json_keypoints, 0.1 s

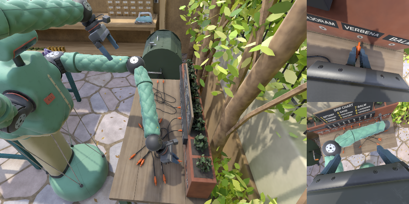R 554 32 1381, 50 0 -87, 1 -100 0, 110. L 900 -226 854, 62 0 -79, 0 -100 0, 13. Base. Camera 817 -717 1761, -7 73 -68, 100 8 -1
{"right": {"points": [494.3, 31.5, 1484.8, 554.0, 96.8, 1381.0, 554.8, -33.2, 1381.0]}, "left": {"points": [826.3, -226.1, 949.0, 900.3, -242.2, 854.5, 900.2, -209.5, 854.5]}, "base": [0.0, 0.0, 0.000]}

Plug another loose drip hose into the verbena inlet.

{"right": {"points": [494.9, 31.4, 1484.7, 554.5, 96.7, 1380.7, 555.4, -33.3, 1380.8]}, "left": {"points": [831.4, -225.1, 948.3, 905.7, -234.9, 854.1, 905.6, -214.9, 854.0]}}
